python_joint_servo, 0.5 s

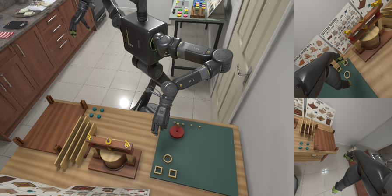R joints 40 114 -2 138 107 -73 44, 271 -317 437, 0 0 -100, 100 0 0, 96, tips 15 -12 123, 21 106 124, 4 106 125, -13 107 122, -28 104 102. L joints 72 107 -83 128 55 -55 60, 323 483 219, 1 0 -100, -91 -42 -1, 60, tips 15 -10 125, 24 -84 125, 6 -84 125, -10 -40 66, -22 -39 60. Torso joints 370. Base. Camera 696 861 1042, -42 -52 -74, -74 67 -4
right.servo_j([0.697, 1.992, -0.041, 2.409, 1.871, -1.270, 0.773])
right.gripper.move(0.096)
right.move_thumb(0.015, -0.012, 0.123)
right.move_index(0.021, 0.106, 0.124)
right.move_middle(0.004, 0.106, 0.125)
right.move_ring(-0.013, 0.107, 0.122)
right.move_little(-0.028, 0.104, 0.102)
left.servo_j([1.251, 1.862, -1.456, 2.231, 0.954, -0.964, 1.053])
left.gripper.move(0.060)
left.move_thumb(0.015, -0.010, 0.125)
left.move_index(0.024, -0.084, 0.125)
left.move_middle(0.006, -0.084, 0.125)
left.move_ring(-0.010, -0.040, 0.066)
left.move_little(-0.022, -0.039, 0.060)
torso.move(0.370)
base.move(0.000, 0.000, 0.000)

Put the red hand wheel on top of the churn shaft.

right.servo_j([0.695, 1.992, -0.039, 2.408, 1.872, -1.270, 0.773])
left.servo_j([1.231, 1.886, -1.698, 2.395, 0.617, -1.281, 1.822])
left.gripper.move(0.059)
left.move_thumb(0.015, -0.009, 0.125)
left.move_little(-0.021, -0.039, 0.060)
